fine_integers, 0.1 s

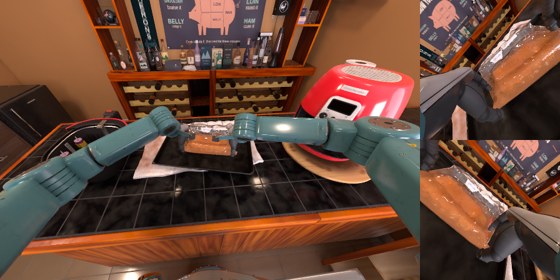R 528 -147 186, 0 0 -100, 98 -20 0, 33, tips 15 13 124, 15 80 126, 6 43 75. L 572 61 187, 0 1 -100, -98 21 1, 33, tips 15 -13 124, 16 -80 125, 7 -43 74. Base. Head -6 43. Camera 116 -8 628, 73 -7 -68, -10 -100 0
52835,-14723,18557,24357,19794,-66,3322,1504,1340,12434,1525,8006,12565,633,4319,7458,57192,6131,18730,-19753,24426,109,3327,1510,-1346,12407,1556,-8029,12548,655,-4317,7384,0,0,0,-974,7500

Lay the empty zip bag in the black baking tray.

52818,-14683,16533,24345,19814,-19,3373,1522,1366,12436,1527,8026,12567,632,4361,7414,57138,6041,16651,-19748,24419,64,3340,1515,-1337,12407,1558,-8047,12549,649,-4359,7305,0,25,-1,-968,7499
